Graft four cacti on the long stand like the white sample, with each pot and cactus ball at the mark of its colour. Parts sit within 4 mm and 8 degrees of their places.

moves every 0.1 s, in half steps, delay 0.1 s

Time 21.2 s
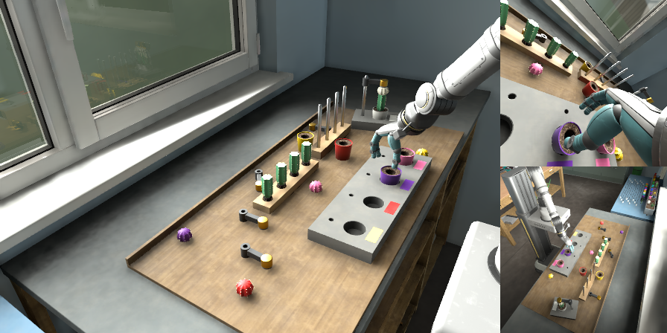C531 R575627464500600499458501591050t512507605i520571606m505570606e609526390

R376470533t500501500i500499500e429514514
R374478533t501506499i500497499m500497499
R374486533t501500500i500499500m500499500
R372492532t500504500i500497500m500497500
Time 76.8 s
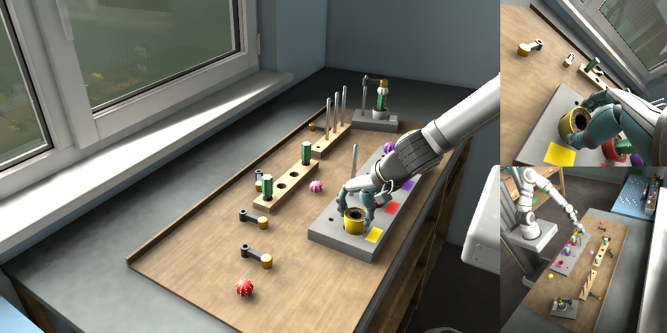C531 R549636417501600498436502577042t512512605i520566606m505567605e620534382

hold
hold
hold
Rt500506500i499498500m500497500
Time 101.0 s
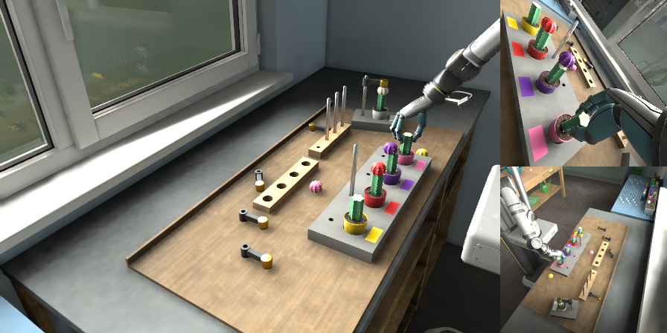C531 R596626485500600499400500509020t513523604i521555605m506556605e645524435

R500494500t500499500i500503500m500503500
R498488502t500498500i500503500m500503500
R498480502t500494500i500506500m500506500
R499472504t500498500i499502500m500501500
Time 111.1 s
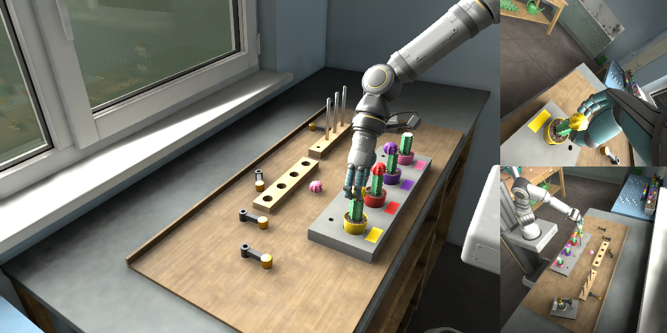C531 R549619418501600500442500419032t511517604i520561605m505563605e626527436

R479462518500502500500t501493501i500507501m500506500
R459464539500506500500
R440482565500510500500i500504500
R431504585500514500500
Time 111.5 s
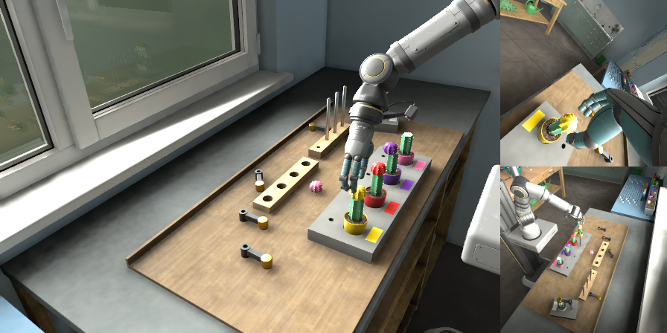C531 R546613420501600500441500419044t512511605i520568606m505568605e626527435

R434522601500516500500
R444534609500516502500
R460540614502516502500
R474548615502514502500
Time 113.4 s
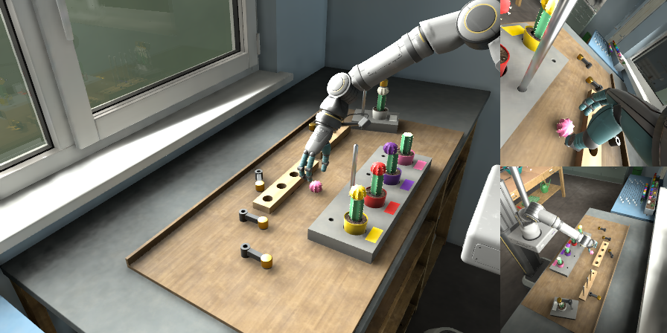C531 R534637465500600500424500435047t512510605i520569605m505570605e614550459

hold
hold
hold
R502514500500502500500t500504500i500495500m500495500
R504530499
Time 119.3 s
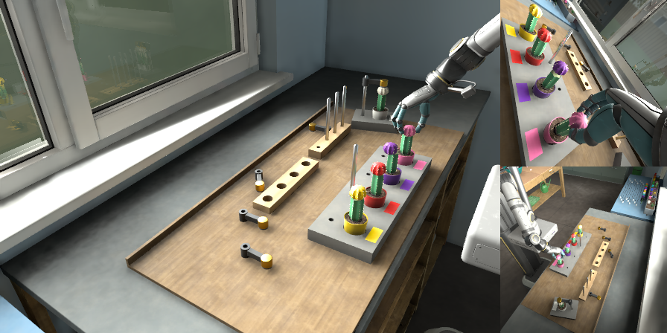C531 R597619485500600500400500510028t512519605i520560605m505560605e644523429

R500496500t500498500i500503500m500503500
R500494500t500497500i500503500m500503500
R498486502t500495500i500504500m500504500
R498472502
R492454510500506500500
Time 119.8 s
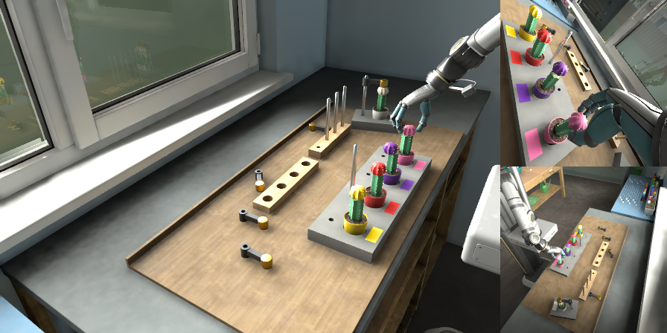C531 R597619484500600500400500510035t512516605i520564605m505563605e643522428

R482434524500516500500
R463428548500528500500t501502500i500498500m500498500
R443436575500538500500t501506500i499498500
R429452594500544500500t500503500
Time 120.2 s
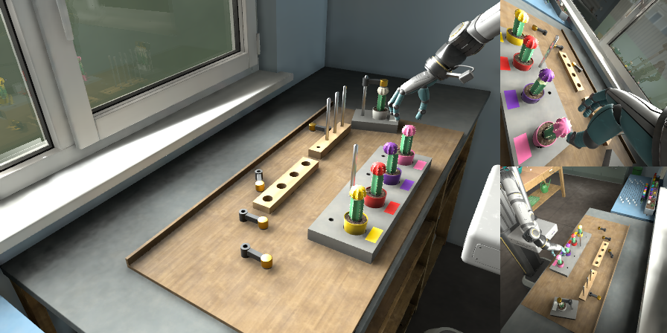C531 R594609488500600500401500517038t512514605i520565605m505565605e642521423

R421466605500546500500t500502500
R418476608500546500500t500505499i500497499m500497499
R416484611502546502500t500501500i501500500m501500500
R416490611502546502500t500504499i500498500m500498500
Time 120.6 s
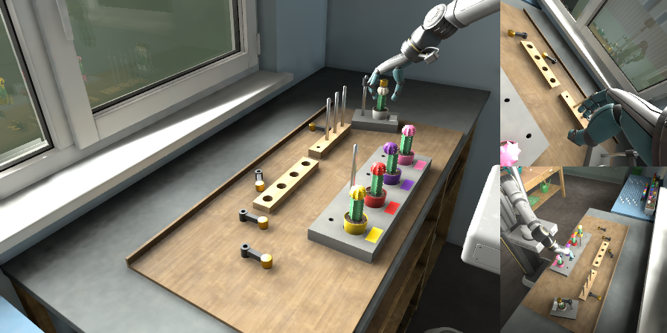C531 R582602504501600499409501541032t513518604i520563605m505563605e641524433

R416494611502546502500t500498500
R418500608502544500500t500502500i500499500m500499500
R424508601502542500500t500498500i500499500
R435514584502536500500
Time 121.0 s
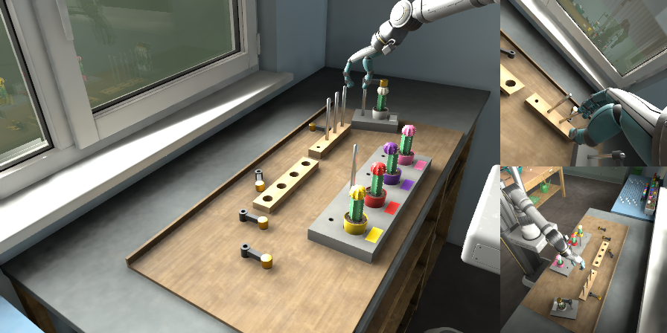C531 R568601522500600499423501563029t513520604i520561605m505561605e633531446

R453520560502528500500t500498500
R471518538502518500500
hold
R495506507
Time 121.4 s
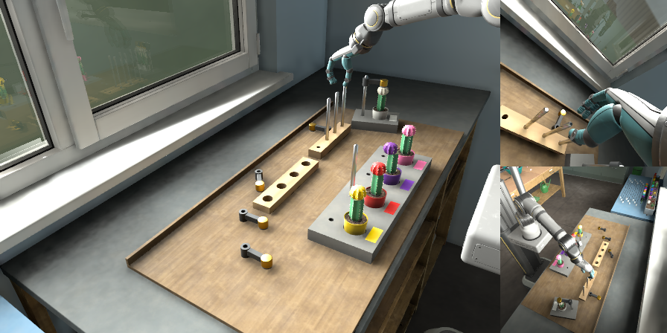C531 R559603534500600499435501576029t513519604i520561605m506561605e622539453

R500502502
hold
hold
R502522500t500501500i500498500m500498500
R502544500t500504500i500496500m500496500
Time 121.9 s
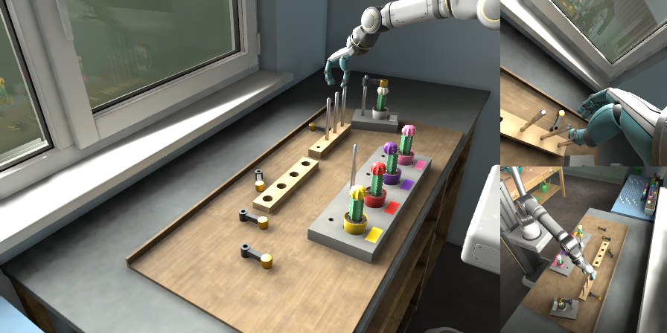C531 R559604534500600500436500577029t513519604i520561605m506561605e622540454

R502564500m500496500
R502568502i500496500m500495500
R502558502t500503500i500496500m500495500
R502542502i500496500m500495500
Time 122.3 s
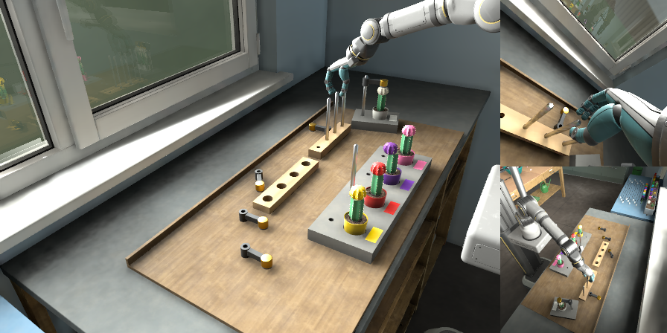C531 R559613534500600500436500577022t513522604i520557605m506557605e621542455

R500524500t500503500i500497500m500497500
Rt500503500
Rm500499500
R500500500t500500501i500499500m500498500
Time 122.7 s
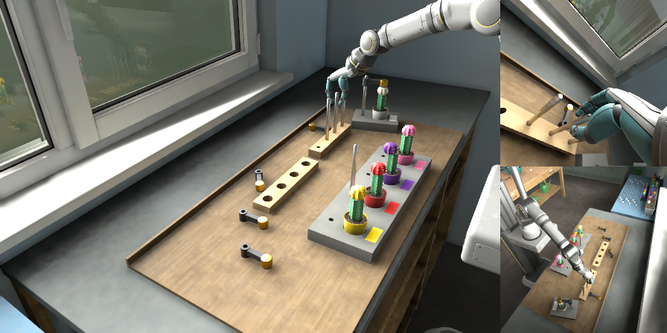C531 R559618534500600500436500577015t513525604i520553605m505552605e620543457

Rt500503500i500496500m500495500
Rt500504500
Rt500505500i500496500m500495500
Rt500505500i500495500m500495500
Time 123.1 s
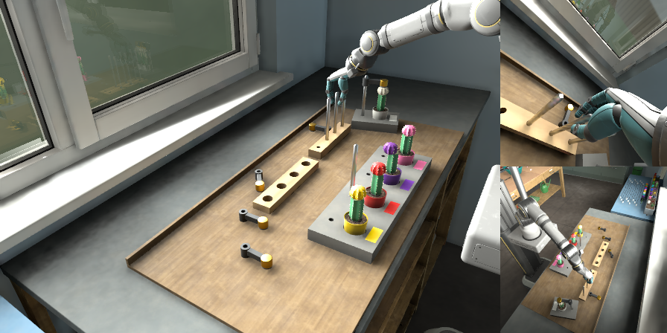C531 R559618534500600500436500577009t513527604i520550605m506548605e620543457

Rt500504500m500495500
Rt500501500i500498500m500499500
Rt500505498i499499499m500499499
Rt500508497i499498498m499498498
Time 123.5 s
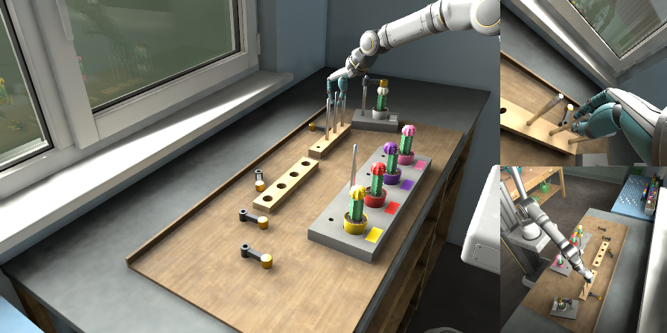C531 R559618534500600500436500577003t513529605i520547606m506545606e620543457

hold
Rt500507498i499495499m500496499
Rm500497499
hold
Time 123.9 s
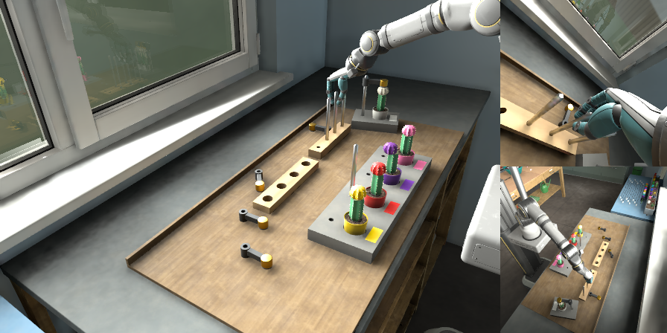C531 R559618534500600500436500577002t513532604i520548605m505544605e620543457

hold
R500480500
R502460500t501506498i500496498m500499499
R505434493500506500500
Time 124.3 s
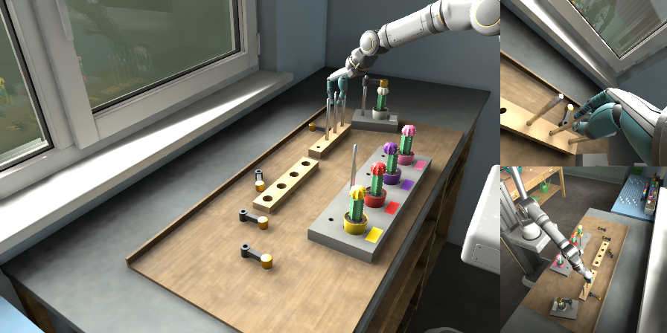C531 R559618534500600500436500577001t513531604i520547606m505544605e620543457

R513426481500516500500t501505499i499497499m500499500
R526434458500528500500
R540450435500536500500
R551468420500542500500
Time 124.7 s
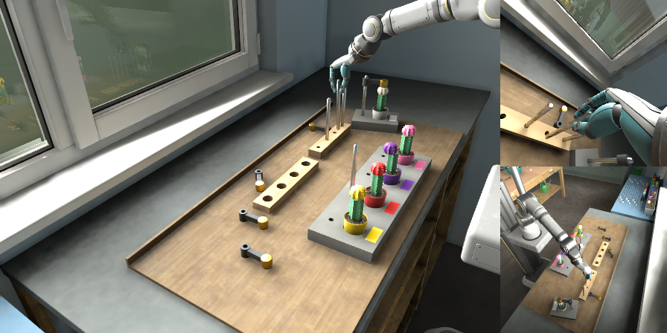C531 R561607532500600500442500581002t513531604i520548606m505544605e621537451

R554480414500544500500t500504499
R556490411500546500500
R556496411500546500500
R558500411498546500500
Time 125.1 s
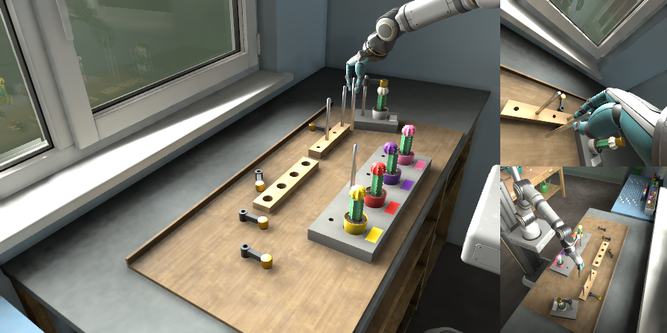C531 R569603518500600501463499593002t513531605i520548606m505544605e624528435

R556502413498546500500
R553504418500544498500m500500499
R548508425500540498500
R540510437500534498500
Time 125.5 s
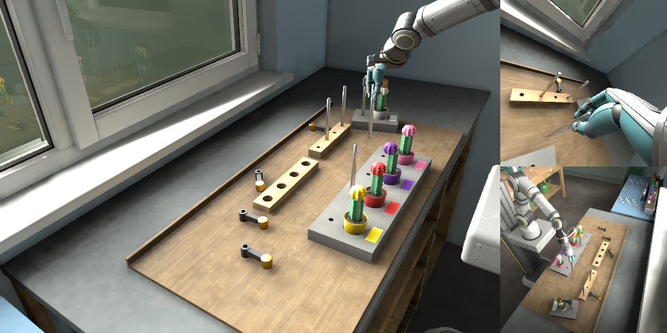C531 R579603503499600500489500599002t513531605i520548606m505544605e631523423

R533514451500528498500
R522516467500520498500
R513518481500512498500
R505518493
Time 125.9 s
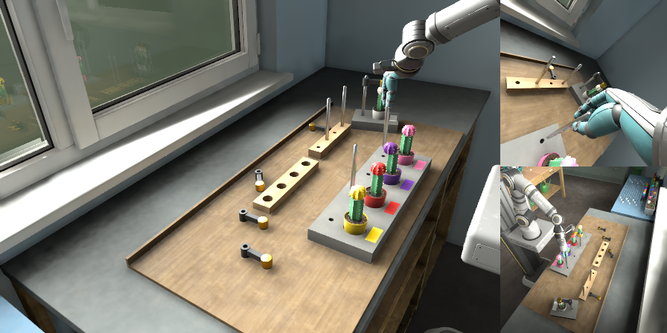C531 R585605494500600501506499600002t513531605i520548606m505544605e636521420

R502518498
R500516500
R500512502
hold
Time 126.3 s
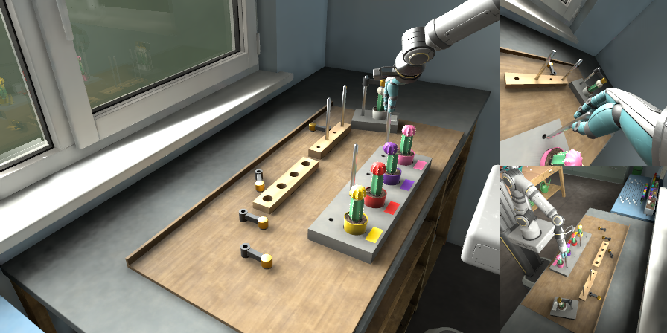C531 R586608493500600500509500600002t513531605i520548606m505544605e635522420

hold
hold
hold
R492500502
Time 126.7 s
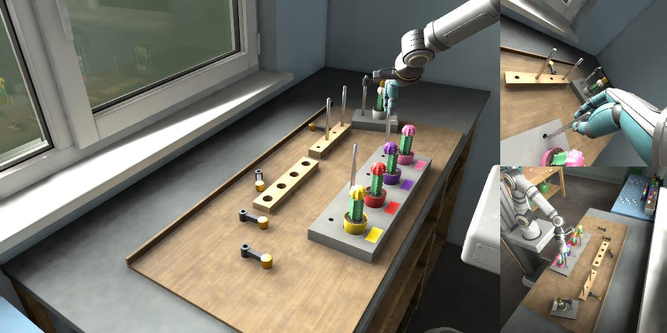C531 R586609493500600500509500600002t513531605i520548606m505544605e634522420

R486500503
R486500503
hold
hold
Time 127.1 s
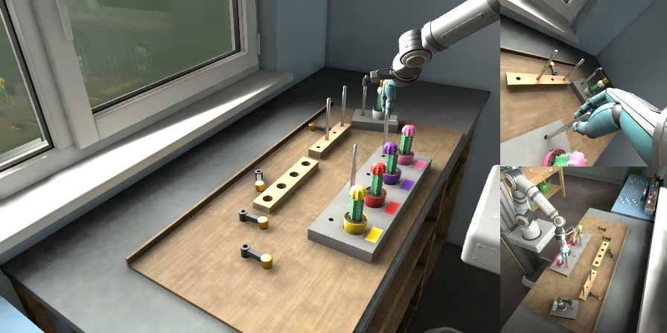C531 R584609493500600500509500600002t513531605i520548606m505544605e633522421

hold
R502504500
R502506500
R502508500
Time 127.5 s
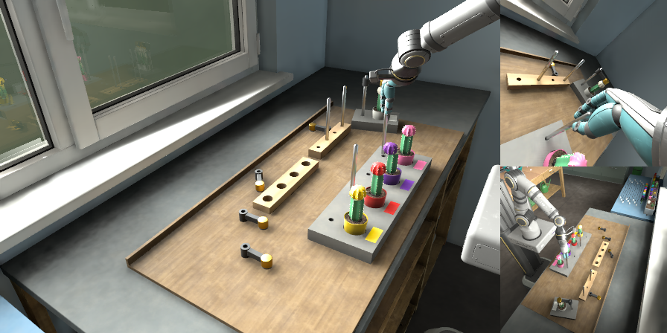C531 R584609493500600500509500600002t513531605i520548606m505544605e633522421

R502506500
R502506502
hold
R500504502
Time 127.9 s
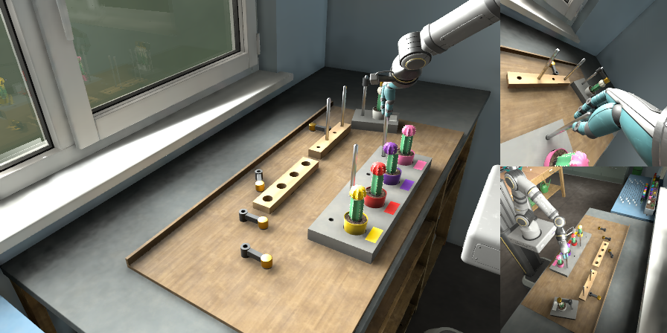C531 R584611493500600500509500600002t513531605i520548606m505544605e632522421

R500504500
hold
R500502500
hold
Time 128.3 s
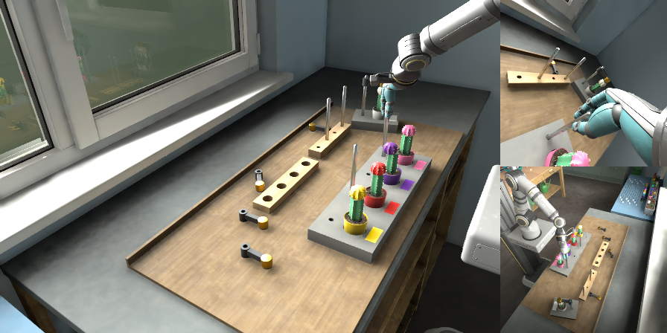C531 R584611493500600500509500600002t513531605i520548606m505544605e632522421

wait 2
R502504500
R506508499
R506518499
R504524499
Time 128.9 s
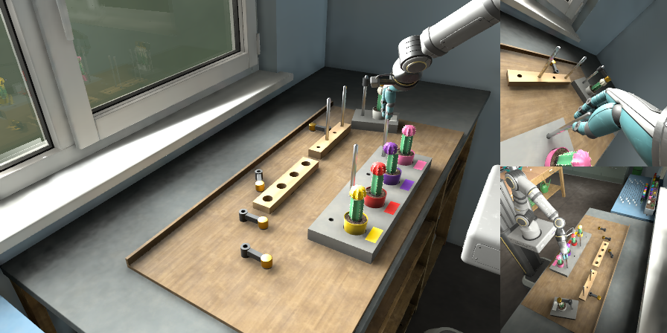C531 R585613493500600500509500600002t513531605i520548606m505544605e632522421

R502524500
R500520500
hold
R500504502
